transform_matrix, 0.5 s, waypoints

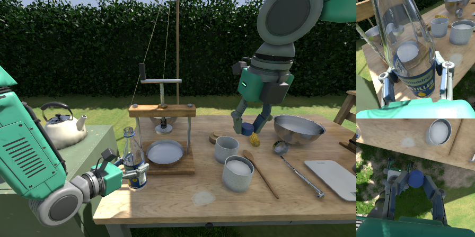R 429 -165 390, 14 0 -99, 3 -100 1, 31. L 494 135 214, 79 -54 -29, -57 -82 0, 64. Base. Head 0 27. Camera 134 0 567, 89 0 -46, 0 -100 0
right matrix: 0.989 0.034 0.142 0.429 0.034 -0.999 0.000 -0.165 0.142 0.005 -0.990 0.390; gripper: 0.031
left matrix: 0.238 -0.565 0.790 0.494 -0.164 -0.825 -0.541 0.135 0.957 -0.001 -0.289 0.214; gripper: 0.064
base: 0.000 0.000 0.000
head: -0.001 0.475

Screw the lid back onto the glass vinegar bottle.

right matrix: 0.753 0.652 0.087 0.444 0.648 -0.758 0.070 -0.116 0.112 0.003 -0.994 0.392; gripper: 0.021
left matrix: 0.238 -0.565 0.790 0.509 -0.164 -0.825 -0.541 0.116 0.957 0.000 -0.289 0.172; gripper: 0.054
